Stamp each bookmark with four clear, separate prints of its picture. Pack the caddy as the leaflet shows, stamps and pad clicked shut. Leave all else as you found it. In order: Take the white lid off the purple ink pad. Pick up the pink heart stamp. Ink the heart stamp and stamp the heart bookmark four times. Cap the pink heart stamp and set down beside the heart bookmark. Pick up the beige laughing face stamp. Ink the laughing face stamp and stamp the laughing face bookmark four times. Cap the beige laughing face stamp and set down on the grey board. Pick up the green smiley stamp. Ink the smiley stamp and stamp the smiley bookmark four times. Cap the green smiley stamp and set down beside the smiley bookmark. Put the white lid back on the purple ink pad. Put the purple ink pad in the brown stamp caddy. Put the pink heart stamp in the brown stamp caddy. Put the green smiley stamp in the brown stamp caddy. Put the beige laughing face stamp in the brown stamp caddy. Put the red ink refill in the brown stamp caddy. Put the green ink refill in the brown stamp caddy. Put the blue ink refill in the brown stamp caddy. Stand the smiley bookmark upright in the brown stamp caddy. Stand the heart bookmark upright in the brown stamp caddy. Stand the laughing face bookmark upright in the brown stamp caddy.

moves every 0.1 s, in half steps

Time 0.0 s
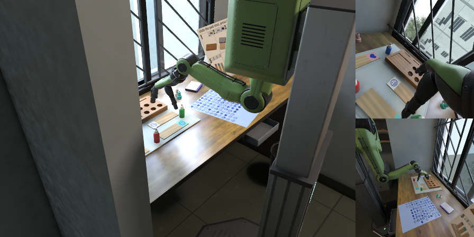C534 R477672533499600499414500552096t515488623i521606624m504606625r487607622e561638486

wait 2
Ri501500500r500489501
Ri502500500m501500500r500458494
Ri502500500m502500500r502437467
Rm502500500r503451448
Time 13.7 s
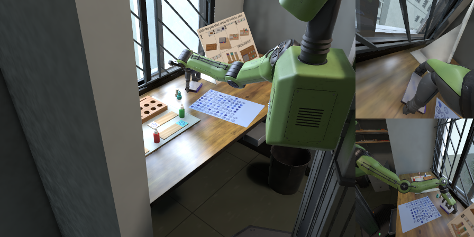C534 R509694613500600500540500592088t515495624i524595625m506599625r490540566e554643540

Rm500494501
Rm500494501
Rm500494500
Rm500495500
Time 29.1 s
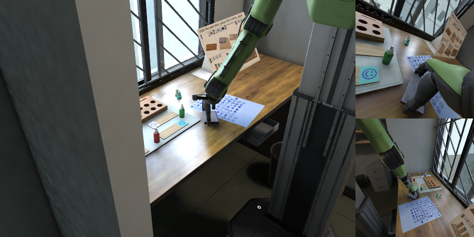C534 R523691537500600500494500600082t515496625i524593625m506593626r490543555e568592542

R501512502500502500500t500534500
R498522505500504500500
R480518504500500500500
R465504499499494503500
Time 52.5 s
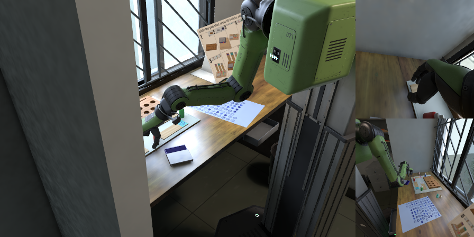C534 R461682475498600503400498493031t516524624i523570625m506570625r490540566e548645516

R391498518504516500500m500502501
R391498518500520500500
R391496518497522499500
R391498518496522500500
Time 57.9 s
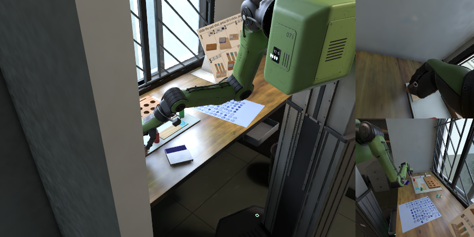C534 R463684475493600502401493487004t515538624i525558626m506556625r490543556e552645518

R529516491
R511508496499500498500
hold
hold
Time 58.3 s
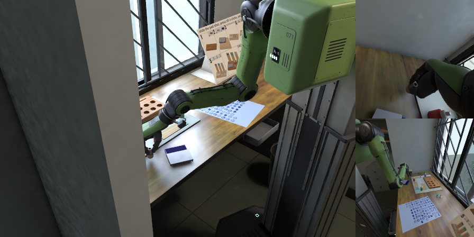C534 R467686474495600501401495486004t515538624i525558626m506556625r490543556e555645517

hold
Ri496487495m500494497
hold
hold
R501508502
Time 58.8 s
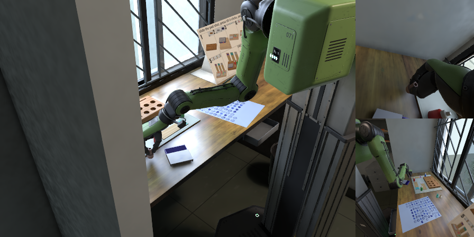C534 R467686474495600501401495486005t515537624i524558626m506555625r490543556e555645517

R497516503
R493516509500502500500
R487508511500504500500
R487504511500506500500
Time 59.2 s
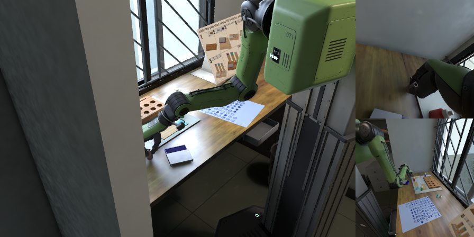C534 R466689475495600501401495488005t515537624i524558626m506555625r490543556e555645518

R488502509
R492500507500504500500
R496498506
R497498503
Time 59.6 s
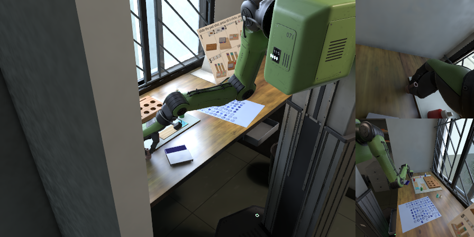C534 R464689476495600501401496490005t515537624i523558626m506555625r490543556e553645518

R497496503t501518494
R497494503
R497492503500502500500
hold
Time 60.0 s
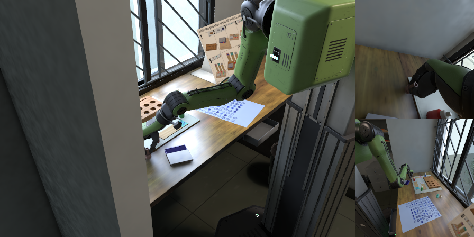C534 R464688477496600501401496491005t515537625i523558626m506556625r490543556e553644519

R499498503
R502502499500498500500
R505506496500494500500
R510506492500494500500
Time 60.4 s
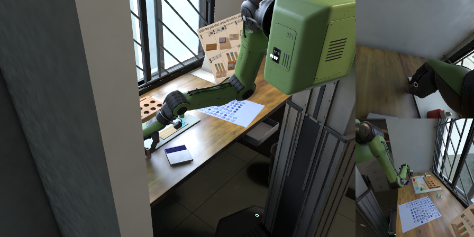C534 R464688476496600501401496491005t515537625i523558626m506555625r490543556e553645518

R512504491500494500500
R513502489500494500500
R515500488500494500500
R509496490500496500500
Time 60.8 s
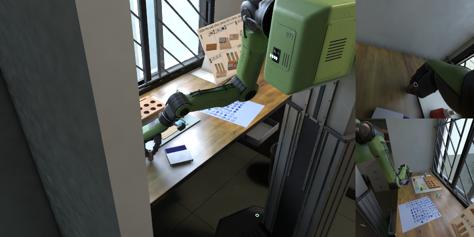C534 R467689474495600501401496486005t515537625i523558626m506555625r490543556e556645517

R504492494
R501486497t500518494i498486495m500495498
R502478499500502500500
R500472500500504500500
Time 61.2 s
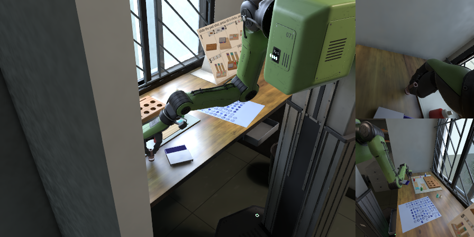C534 R468687473495600501401495485005t515537625i524558626m506556625r490543556e556645517

R500470500
R500480500
Rt502513495i497490496m500496498
hold
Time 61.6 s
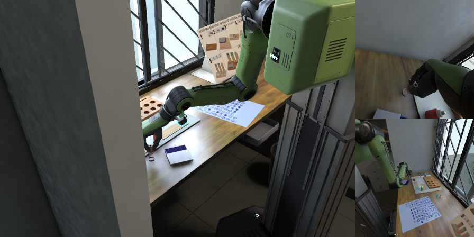C534 R468682473495600501401495487005t513537625i525557626m506556625r490543556e555645518

hold
R530500501499500496500
R564500505496502495500
R594500510493500494500
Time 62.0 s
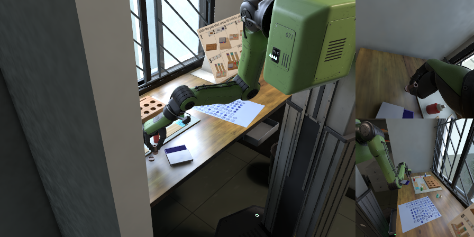C534 R474682474497600500401497487005t513537624i524557626m506556625r490543556e560644520

R606500512493500492500
R598500513494500491500
R576502513495502493500t503515495i498489496
R541506522499498498500t504517495i497488496m500495498
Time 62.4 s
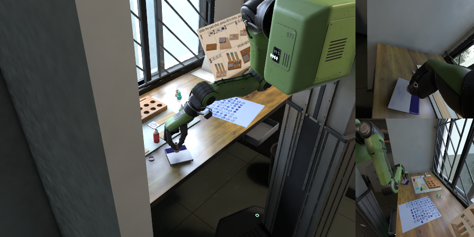C534 R493682477502600495401501488005t514537624i524557626m506556625r490543556e574639528

R511508532506494504500t504517494
R488510535507490508500i497488495
R478512530507492508500
R481518523
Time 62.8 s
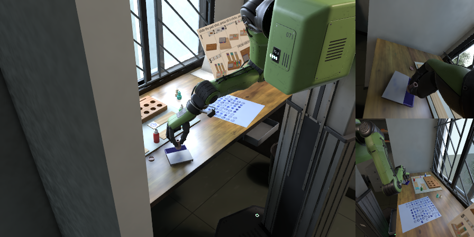C534 R492684483498600499402498482005t514537625i525557626m506556625r490543556e573633537

R487524511503498501500i497487495m500494497
R495524504t503517494
R498518501500498500500i496486495
R501512502500498500500t503518494
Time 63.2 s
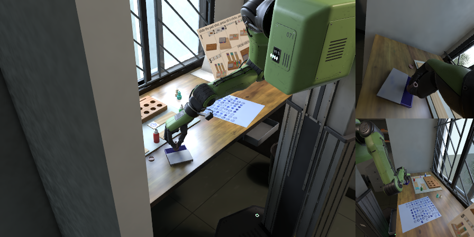C534 R490687485497600500402497481004t514537625i525556626m507556625r490543556e573633537

hold
hold
R501504502501502497500
R501492504
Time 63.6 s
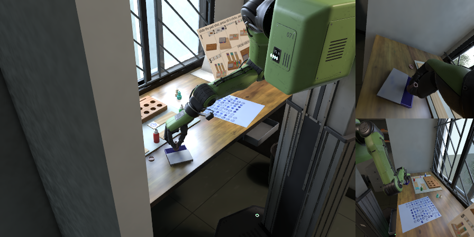C534 R491687485497600500402497481005t514537625i524557626m507556625r490543556e573633537

R499470503502506499500
R494448502500506500500
R482446503502502506500
R466458507506496510500
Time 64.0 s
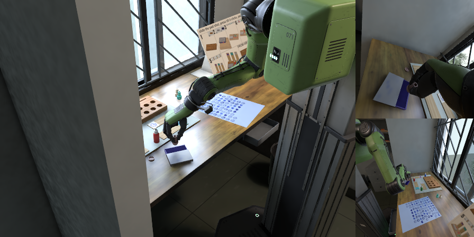C534 R489679485496600501401496484005t514537625i524557626m507556625r490543556e569631540

R451472511506496510500
R442480512506502510500
R435488515502514506500
R427494516501526502500
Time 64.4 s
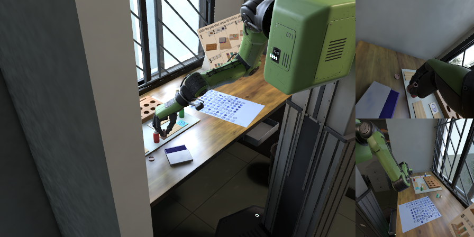C534 R479675488490599504402491483005t514537625i524557626m507556625r490543556e560631542

R415498519498532501500
R407500520497536499500
R402502524497536499500t504518493i497486494
R404504525497536497500
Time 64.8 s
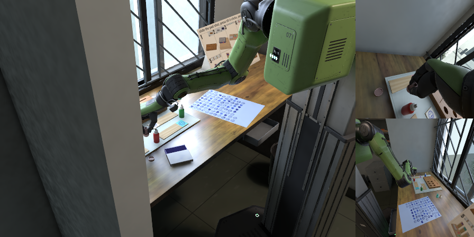C534 R460675492492600505401491510005t515537625i524557626m507556625r490543556e546637533

R413512524494534496500
R425518521493532494500
R445518518496524495500
R462512513497516497500
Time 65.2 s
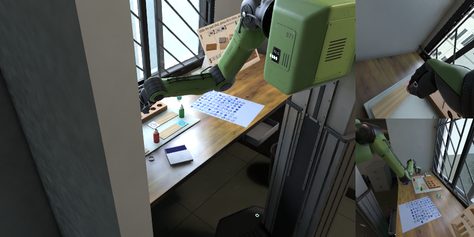C534 R445678495496600503405496530004t515537624i525557626m507556625r490543556e533638525

R481506507499510498500
hold
hold
hold
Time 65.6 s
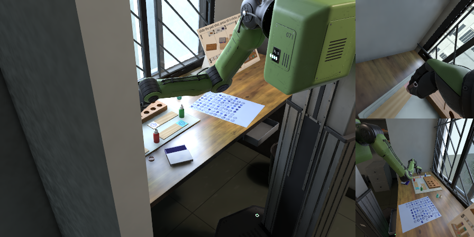C534 R442680496498600502407498535004t515537624i525557626m507556625r490543556e531638523

hold
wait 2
R504516500500496500500
R506532500501490502500t505518493i496486494m499495498
R506538500500490500500
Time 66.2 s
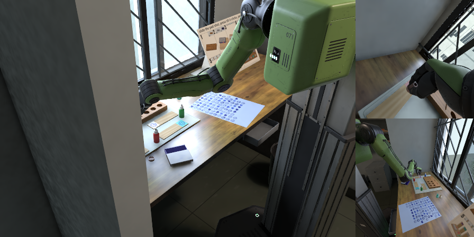C534 R442683496498600502405497532004t515537624i525557626m506556625r490543556e533639523

R504534499500492500500
R501526497500494500500
R500518500
R500512500500498500500
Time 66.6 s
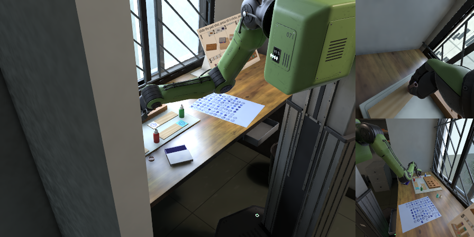C534 R443687496497600502404497528004t515537624i525556626m506555625r490543556e534639523

hold
R501512502
hold
R503510501
R501502502499502498500
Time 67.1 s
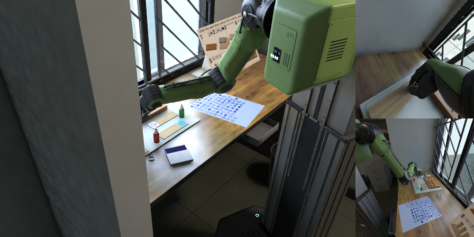C534 R443687496497600501404496527004t515537624i525556626m506555625r490543556e534639523

R501490502499506498500
R503468501499510498500
R506446500500512500500
R512446497503506501500
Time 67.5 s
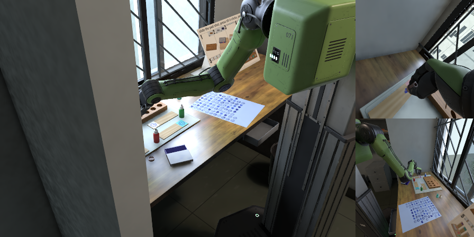C534 R444680496497600501406497534004t515537624i525556626m506555625r490543556e533639524

R517458495503498503500
R524474495504488505500
R528484493505482507500
R531490492505478507500
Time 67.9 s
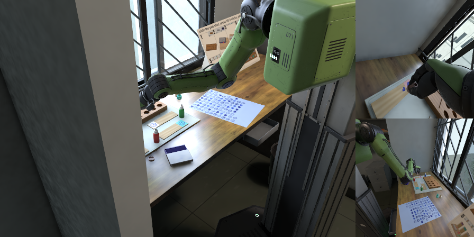C534 R448675495493600504403492525004t515537624i525556626m506555625r490543556e536637528

R533494491505476507500
R539496489505474507500
R548496485504474505500
R568498482503474503500
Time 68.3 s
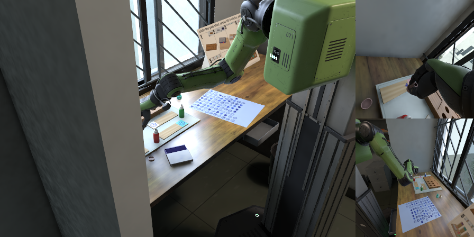C534 R455674494488599506401488509004t515537624i525556626m506555625r490543556e544635535

R586500479502474499500
R598502476503470497500
R602504475503470497500
R594516476500474494500
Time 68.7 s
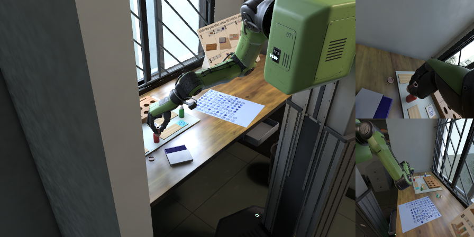C534 R476674489488599505402489486004t515537624i525556626m506555625r490543556e557631542

R582530478496484491500
R568546482494494490500
R555554487493500488500
R536552492496502491500
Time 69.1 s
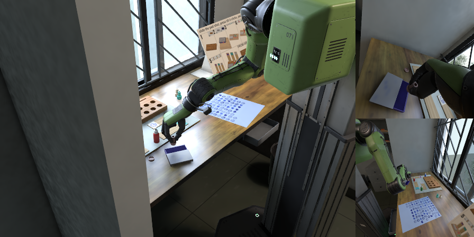C534 R489683486496600501402496482004t515537624i525556626m506555625r490543556e569632540

R517544495498500494500
R507532497499498498500
R504520499
hold
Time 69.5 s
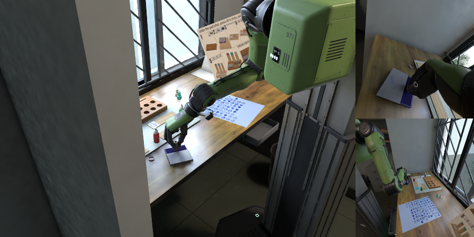C534 R490687485497600500402497481004t515537624i525556626m506555625r490543556e573633537

hold
hold
R501500502
R499490503
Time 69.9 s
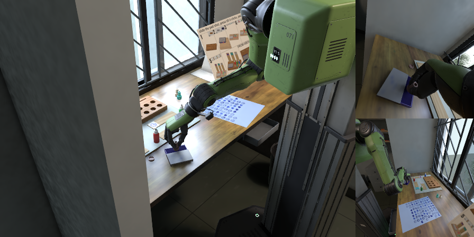C534 R491687485497600500402497481004t515537624i525557626m506555625r490543556e573633537

R496470501500506500500
R492452501500508500500
R477458503501504504500
R463474504506498509500
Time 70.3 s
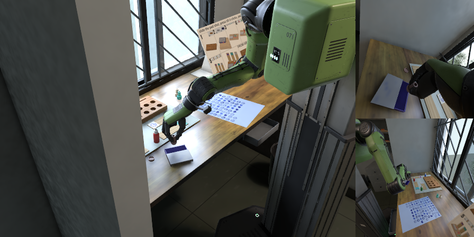C534 R487680485495600501401495484004t515537624i525557626m506555625r490543556e569632540

R451488507506498509500
R445494509503504507500
R432498512501516504500
R417498514498526501500
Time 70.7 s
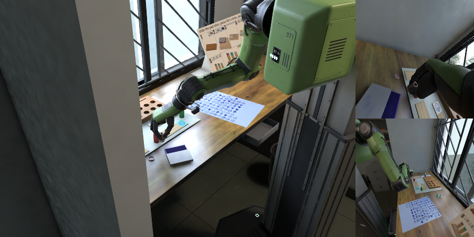C534 R475679488492600503401492490004t515537624i525557626m506555625r490543556e561634539

R405500514498530501500
R400500518498530501500
R408506517497530497500
R422512516496528495500
